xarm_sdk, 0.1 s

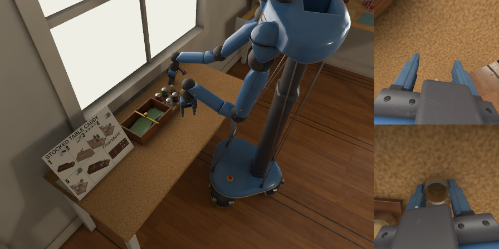R 644 -262 778, 17 -1 -98, -9 -100 0, 45. L 421 138 882, 0 0 -100, -90 -43 0, 62. Base. Camera 164 1269 2050, 15 -66 -74, -97 -24 1
right.set_servo_cartesian([644.5, -262.5, 778.2, -179.9, -10.0, -5.2])
right.set_gripper_position(405)
left.set_servo_cartesian([420.8, 137.7, 882.4, 179.9, 0.1, -64.8])
left.set_gripper_position(558)
base.move(0.0, 0.0, 0.0)

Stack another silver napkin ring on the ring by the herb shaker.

right.set_servo_cartesian([644.1, -261.8, 782.8, -179.9, -9.9, -3.7])
right.set_gripper_position(318)
left.set_servo_cartesian([421.3, 137.6, 882.2, 179.9, 0.1, -64.8])
base.move(0.0, -0.1, 0.0)
